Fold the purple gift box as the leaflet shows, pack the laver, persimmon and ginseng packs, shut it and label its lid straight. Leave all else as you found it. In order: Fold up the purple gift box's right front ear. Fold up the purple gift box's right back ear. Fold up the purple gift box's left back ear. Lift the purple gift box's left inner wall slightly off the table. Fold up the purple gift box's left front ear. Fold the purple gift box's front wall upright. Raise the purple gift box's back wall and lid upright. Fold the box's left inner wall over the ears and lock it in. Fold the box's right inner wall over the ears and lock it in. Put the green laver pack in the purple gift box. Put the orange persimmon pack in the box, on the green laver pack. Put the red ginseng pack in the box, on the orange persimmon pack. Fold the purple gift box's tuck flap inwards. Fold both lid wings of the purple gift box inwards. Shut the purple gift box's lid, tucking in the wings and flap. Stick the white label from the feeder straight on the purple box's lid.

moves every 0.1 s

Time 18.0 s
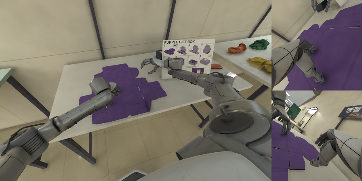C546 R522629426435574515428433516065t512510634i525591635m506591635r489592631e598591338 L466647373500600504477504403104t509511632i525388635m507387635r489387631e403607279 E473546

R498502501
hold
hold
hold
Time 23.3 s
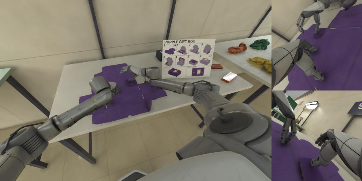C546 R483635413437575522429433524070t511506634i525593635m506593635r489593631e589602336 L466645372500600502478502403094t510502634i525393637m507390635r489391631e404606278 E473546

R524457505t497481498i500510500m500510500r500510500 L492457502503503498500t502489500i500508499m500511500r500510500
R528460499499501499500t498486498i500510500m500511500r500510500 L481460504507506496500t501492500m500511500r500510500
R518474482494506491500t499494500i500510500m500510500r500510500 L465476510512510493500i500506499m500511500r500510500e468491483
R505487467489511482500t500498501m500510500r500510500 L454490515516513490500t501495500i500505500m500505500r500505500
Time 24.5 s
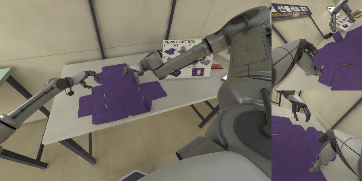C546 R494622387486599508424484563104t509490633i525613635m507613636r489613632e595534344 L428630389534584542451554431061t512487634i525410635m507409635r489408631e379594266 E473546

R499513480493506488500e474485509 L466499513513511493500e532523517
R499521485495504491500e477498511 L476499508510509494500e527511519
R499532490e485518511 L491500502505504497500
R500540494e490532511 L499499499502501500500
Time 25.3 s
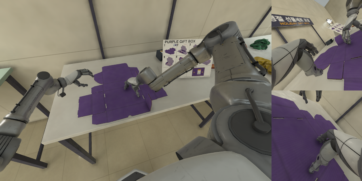C546 R495646380499600501427498569104t509490633i525613635m507613636r489613632e586545350 L419629393546574548449567446064t512489634i525409635m507409635r489408631e388600270 E473546

R500515498e495515503
R501515497e495512503
Re496512502
Rt500502501
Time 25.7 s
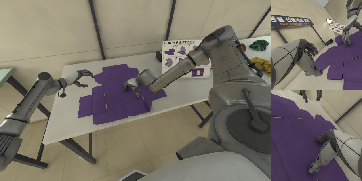C546 R494648382498600503427497568104t508488632i525613635m506612634r489613632e585548352 L418630394546574549449567446064t512489634i525409635m507409635r489408631e388601272 E473546

Rm501502501
Rt500503501
Rt501504501m502503502
L500502500
Rt501505501m502503502 L502510501
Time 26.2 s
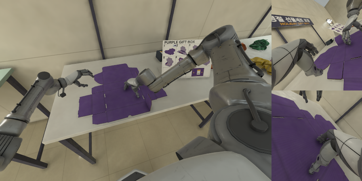C546 R494648382498600503427497569104t508488632i525613635m506611634r489613632e585548352 L418630394546574549449567446064t512489634i525409635m507409635r489408631e388600272 E473546

Rt501505502m502503502 L503518501
Rt501506502 L503522501
Rm502504502 L502521500
Rt501506502 L504518500
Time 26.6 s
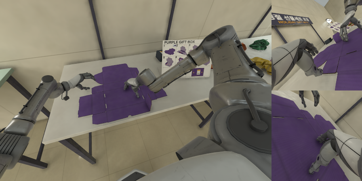C546 R494648382498600503427496569104t508488632i525613635m506612635r489613632e585548352 L420638394546574549449567446064t512489634i525409635m507409635r489408631e393603274 E473546

Rt501507502 L504513501
Rm502504501 L507507503
R501515498t501507502 L509502504
Rm503504501 L511500504
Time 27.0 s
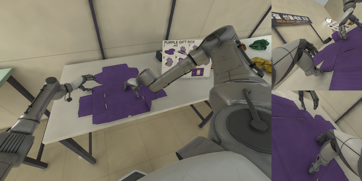C546 R494648382498600504427496569104t509489633i525613635m506612636r489613632e585548352 L422641395546574549448567446064t512489634i525409635m507409635r489408631e395604276 E473546

L511500503t500501500
Rt501508502m503505500 L510496502
L509491501t501496500
Rt501509502m503506500 L508486501500499498500t501492501e493497497
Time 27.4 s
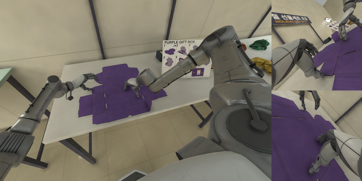C546 R494648382498600504428496569104t508488632i525613635m506611635r489613632e586548352 L424640396545575548447566446072t511497633i525409635m507409635r489408631e395604275 E473546

Rt501510503 L508484501t502489501
Rm503506501 L510482502t502486500
Rt501510502m503506501 L512481503t503483500
Rt501510502 L516480505t503481500
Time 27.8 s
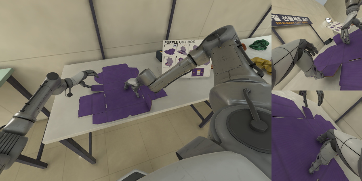C546 R494648382498600504428496569104t509489633i525613635m506612635r489613632e586548352 L426632396544575549448566446073t511499633i525409635m507409635r489408631e391601274 E473546

Rm503506501 L519482506t503480500
L522486507t503480500
Rt501509502 L519491506t503480500
Rt501508502 L503500501t503483499
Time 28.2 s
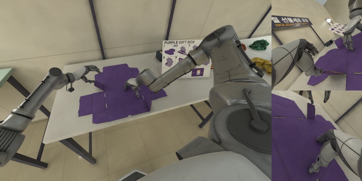C546 R494648382499600503428497569104t509489632i525613635m506615635r489613632e585548353 L430624398544576548447565445062t512487634i525409635m507409635r489408631e390598276 E473546

Rt501507501 L483510496t501493500
Rt501505501 L467522491t499507501
Rm502503500 L465532489t498512501
Rm502502500 L480536493t498511500e508508501
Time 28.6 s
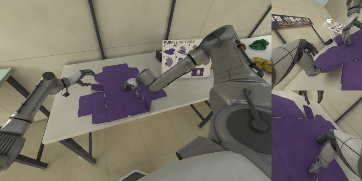C546 R494647382498600503428497569104t509488632i525613635m507615635r489613632e585548352 L421632395546574549449567446058t513483634i525409635m507409635r489408631e390602273 E473546

L497531498t499506500
Rm502501501 L508519502
L512506504
L517499506t500501500
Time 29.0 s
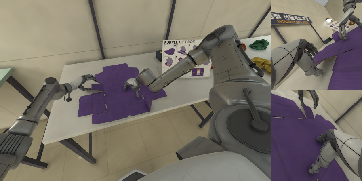C546 R494648382499600503428497569104t509488632i525613635m507614635r489613632e585548352 L422641395546574549449567446064t512489634i525409635m507409635r489408631e394604274 E473546

L521495507
Rm501500502 L524482507
L526470508
L530470509e497488507
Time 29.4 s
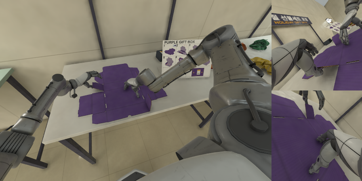C546 R494648382498600503428497569104t509488632i525613635m507614635r489613632e585548352 L432634398546574549449567446065t512490634i525409635m507409635r489408631e395603276 E473546

L535477511e503488511
Rm502500502 L539488512t500498500e512493514
Rm502499502 L541500512e521499515
L538513511e526504515
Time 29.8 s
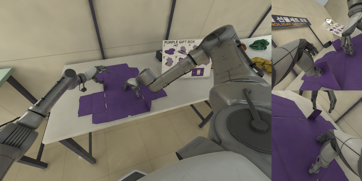C546 R494648382498600503428496569104t509488632i525613635m506614635r489613632e585548352 L448628403546574549449567446066t512491634i525409635m507409635r489408631e398600281 E473546

L533523510t500497500
L525529508
L517528506
Rm502498501 L508518503t500499500
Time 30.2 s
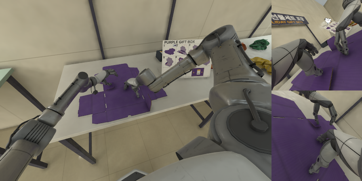C546 R494647382498600503428496569104t508488632i525613635m507614635r489613632e585548352 L459637406546574549449567446063t512488634i525409635m507409635r489408631e411603285 E473546

L500503500
L492484497t499505500
Rm502497502 L482465494t499506500
L471457490t499505500e461483490
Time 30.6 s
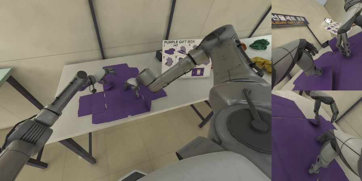C546 R493647382498600503428497569104t508487632i525613635m507614635r489613632e584548352 L456632405545575549449567446063t512488634i525409635m507409635r489408631e405601283 E473546

L462462488t500502500e463483488
L453470485e466488484
L449480480t500499500e468494480
Rm501497503 L453492470500502499500e469502472
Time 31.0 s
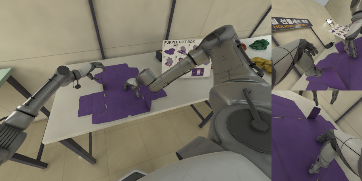C546 R494648382498600503428497569104t508487632i525613635m507614635r489613632e585548352 L438619399545574549449567446065t512490634i525409635m507409635r489408631e389596276 E473546

Rm501496503 L459502461500504499500e471509466
L465511453499505500500e473514461
L469516449499505500500e475516458
L471518448500506499500e479516457
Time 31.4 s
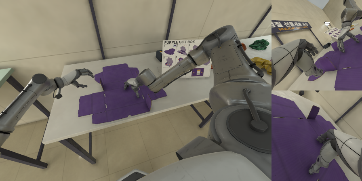C546 R494648382498600503428496569104t508487632i525613635m506614636r489613632e585548352 L424621383547575547446567448064t512489634i525409635m507409635r489408631e376601259 E473546

L471518448500506499500
L471518448499506500500
Rm502496502 L474517453499505500500
L484511471
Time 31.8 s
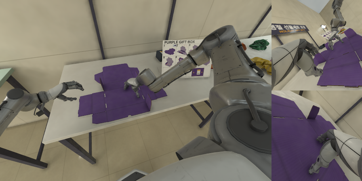C546 R494647382498600504427496569104t508487632i525613635m506614636r489613632e585548352 L410628358551574543442567453064t512489634i525409635m507409635r489408631e369606241 E473546

hold
Rm502495501
hold
L500500501500501500500
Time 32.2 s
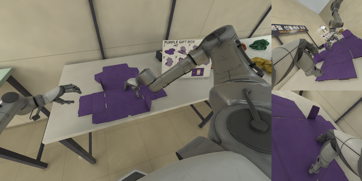C546 R494647382498600503428496569104t508487632i525613635m506613635r489613632e585548352 L409629356552574542442567453064t512489634i525409635m507409635r489408631e369607239 E473546

L500500500
L501506501
L502515502e505505504
L502521503e507507506
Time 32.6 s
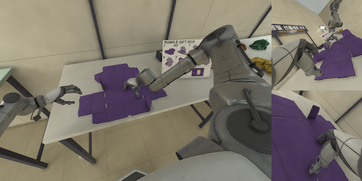C546 R494648382498600503428497569104t508487632i525613635m506613635r489613632e585548352 L409632356552574542442567454064t512489634i525409635m507409635r489408631e370608239 E473546

Rm502494503 L501523503500501500500e508508506
L502520502
L503515502
L506509503
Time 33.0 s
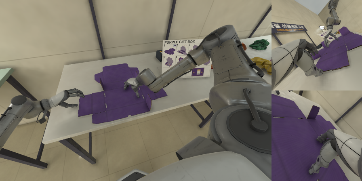C546 R494647382498600503428496569104t508487632i525613635m506613635r489613632e585548352 L410640356553574542442567455064t512489634i525409635m507409635r489408631e373611241 E473546

L510504504
L512501504
L512501503
L511498503
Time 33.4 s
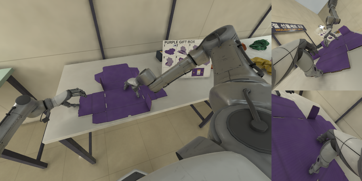C546 R494647382498600504428496569104t508487632i525613635m506613635r489613632e585548352 L413640358552575542441566454068t511493633i525409635m507409635r489408631e374611242 E473546

Rm502494502 L509493502
L508488501t501492501
L508485501t502489501
L509484502t502486501
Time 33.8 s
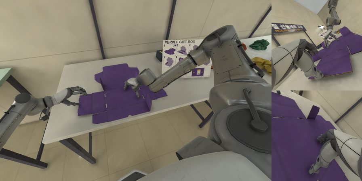C546 R494647382498600504428496569104t508486631i525613635m506613635r489613632e586548352 L415637358551575542440566454074t511499633i525409635m507409635r489408631e373609242 E473546

L511483502t503483500
L513483503t503480500e497493503
L516484504t503479500
L520487505t504478500
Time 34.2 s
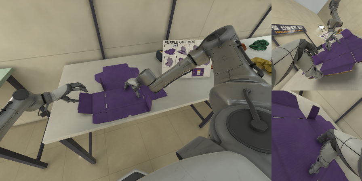C546 R494648382498600504428496569104t508487631i525613635m506613635r489613632e586548352 L418628359551576541440566454073t511498633i525409635m507409635r489408631e370605243 E473546

L521490506t504477499
L523493506t504477499
L523497507t503480499
L507501503t501492500
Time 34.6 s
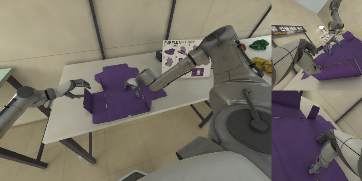C546 R494647382498600503427496569104t508487632i525613635m506613635r489613632e585548353 L425624361551576541440566454050t514475633i525409635m507409635r489408631e370604246 E473546

L482504496t499506501
Rm502494502 L464514489t498514501e498505488
L459526487t498514501
L480523481500498500500
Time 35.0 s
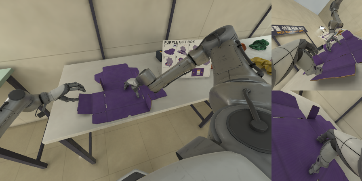C546 R494648382498600503428496569104t508487632i525613635m507613635r489613632e585548352 L415628358552574542441567454058t513483634i525409635m507409635r489408631e370606241 E473546

L515509470499496500500t499504500
L538498462499494500500e485499457
L545495459500494500500e483490459
L544496462500495500500
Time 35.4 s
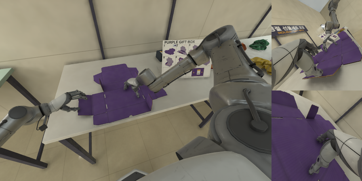C546 R494647382498600503427496568104t508487632i525613635m508612635r489613632e585548352 L424631343549575545445566449065t512490634i525409635m507409635r489408631e364606225 E473546

L536496469500495500500
Rm500495503 L531497473500496499500e494494482
L523496480e504512484
Rm499495503 L512498491500499499500e506513491
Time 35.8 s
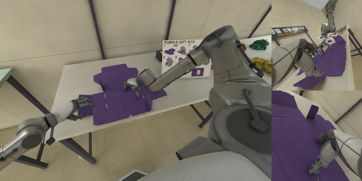C546 R494647382498600504427496568104t508487632i525613635m508612635r489613632e585548353 L436629331546575548448566446065t512490634i525409635m507409635r489408631e361603216 E473546

Rm499495502
hold
Rm499496502
hold
Rm499496502
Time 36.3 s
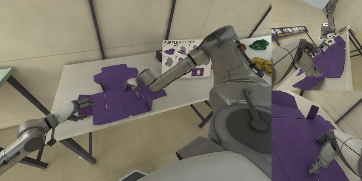C546 R494647382498600504427496568104t508487632i525613635m507612635r489613632e585548353 L437630330546574548449567446065t512490634i525409635m507409635r489408631e362605216 E473546

hold
Rm499497502 L501500502
hold
Rm498497502
hold
L501503500
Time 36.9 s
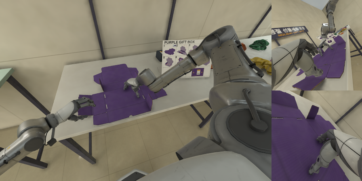C546 R493647382498600504427496568104t508487632i525613635m507612635r489613632e585548353 L437630331546574548449567446065t512490634i525409635m507409635r489408631e362605216 E473546

L504510498500499500500
Rm498498501 L507518497500498500500
L508522496500498500500
L508522497500498500500
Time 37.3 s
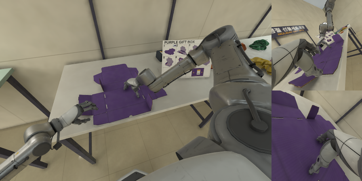C546 R493648382498600503427496568104t508487632i525613635m506612635r489613632e585548353 L440637329545574549450567445065t512490634i525409635m507409635r489408631e366611214 E473546

L506519499
L506514501
Rm499498502 L508506503
L511502504
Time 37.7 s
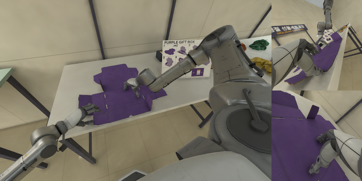C546 R494648382498600503427496568104t508487632i525613635m506612635r489613632e585548353 L443641330545574550450567445064t512489634i525409635m507409635r489408631e370616213 E473546

L511501505
L511500504
Rm499499503 L510496503
L509491502t501494501
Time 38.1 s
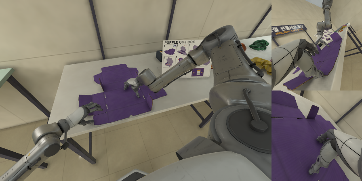C546 R494648382498600503426496568104t508486631i525613635m506612635r489613632e585548353 L445640331544575549449566445071t511496633i525409635m507409635r489408631e373620214 E473546

L508487502t501491501
L507484502t502488501
L509483502t502485501
Rm498500502 L511481504t503483500
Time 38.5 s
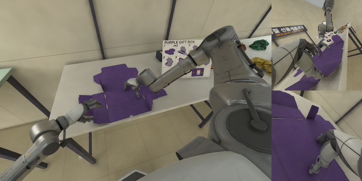C546 R494647382498600504426496568104t508487631i525613635m507612636r489613632e586548353 L446633331544575549449566445074t510499634i525409635m507409635r489408631e374621215 E473546

Rm498501501 L515481505t503481500
L518482506t503479500
L521486508t504478500
Rm499501501 L518490507t504478499
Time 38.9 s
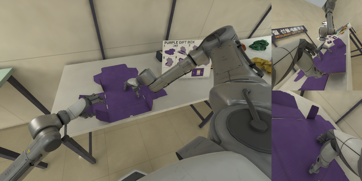C546 R494648383498600504426496568104t508487632i525613635m506612636r489613632e586548353 L451625332543576549449565444069t511494634i525409635m507409635r489408631e377624220 E473546

L502500502t503479499
L483510497
L468522491t499506501
L466532489t498513501e475473476
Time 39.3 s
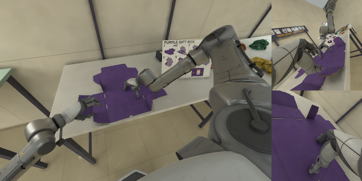C546 R493647382498600503427496568104t508487632i525613635m507612635r489613632e585548353 L445628330544575549450566445051t514476633i525409635m507409635r489408631e372619215 E473546

L480536493t498513501e486484486
L497531499t499508500e498498497
Rm499501501 L508518503e506508502
L513507505e512514504
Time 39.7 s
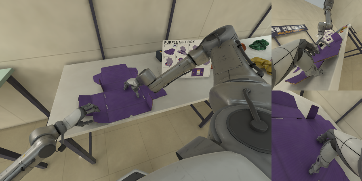C546 R493648382498600503427496568104t508487632i525613635m507612635r489613632e585548353 L442641329545574550450567445064t512489634i525409635m507409635r489408631e370617212 E473546

L518500506e518520505
L521495508e522524507
Rm499502502 L524481508e523524511
L526470509
